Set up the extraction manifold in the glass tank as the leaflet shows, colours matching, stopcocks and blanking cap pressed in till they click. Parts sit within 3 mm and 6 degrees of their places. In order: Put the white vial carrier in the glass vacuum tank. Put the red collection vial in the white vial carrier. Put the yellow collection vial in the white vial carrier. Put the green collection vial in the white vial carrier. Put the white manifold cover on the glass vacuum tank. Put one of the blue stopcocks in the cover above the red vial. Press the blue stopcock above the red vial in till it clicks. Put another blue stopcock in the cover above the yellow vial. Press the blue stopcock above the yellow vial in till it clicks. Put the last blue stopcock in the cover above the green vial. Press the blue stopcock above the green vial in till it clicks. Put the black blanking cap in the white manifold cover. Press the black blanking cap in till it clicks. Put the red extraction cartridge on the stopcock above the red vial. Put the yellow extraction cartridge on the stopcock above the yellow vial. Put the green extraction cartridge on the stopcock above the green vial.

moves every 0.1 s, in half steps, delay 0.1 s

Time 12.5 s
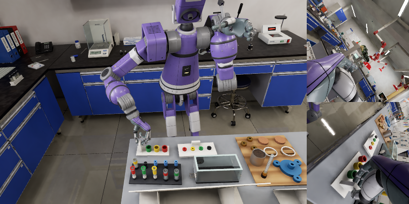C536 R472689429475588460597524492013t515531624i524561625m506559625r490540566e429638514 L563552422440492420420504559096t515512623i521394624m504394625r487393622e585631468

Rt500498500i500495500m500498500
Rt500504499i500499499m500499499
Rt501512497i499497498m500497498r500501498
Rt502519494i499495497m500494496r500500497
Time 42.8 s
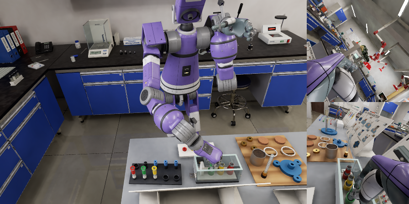C536 R552681387517596520583496444006t515531624i515561626m507545563r490543556e490639455 L563552422440493420420504559096t515512623i521394624m504394625r487393622e585631468

hold
hold
R500508500
R500516500
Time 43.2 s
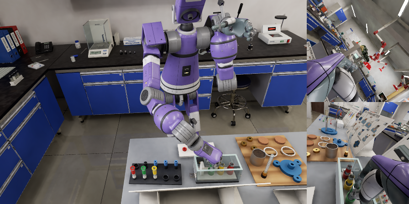C536 R552682387517596520583496444006t515531624i515561626m507545563r490543556e490639455 L563552422440492420420504559096t515512623i521394624m504394625r487393622e585631468

R500520500
R500520500t501509498i501490497
R500514500t500503499i500497499
R500508500t500499500i500501500
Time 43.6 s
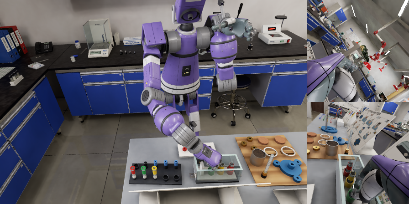C536 R552686387517596520583497444007t515531624i515561626m507545563r490543556e491640455 L563552422440493420420504559096t515512623i521394624m504394625r487393622e585631468

Rt500499500
Rt500498500i500502500
Rt500498500i500502500
Rt500496500i499504500
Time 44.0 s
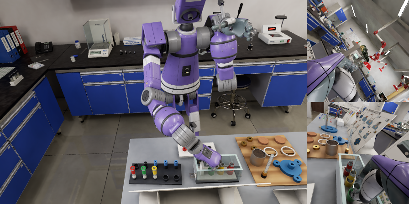C536 R552687387517596520583496444010t515529625i515563626m507545563r490543556e491640456 L563552422440493420420504559096t515512623i521394624m504394625r487393622e585631468

Rt500498500m500500502r500499502
Ri500502500m500499505r500499505
R500492500m500499504r500499505
R500478500m500499507r500499506
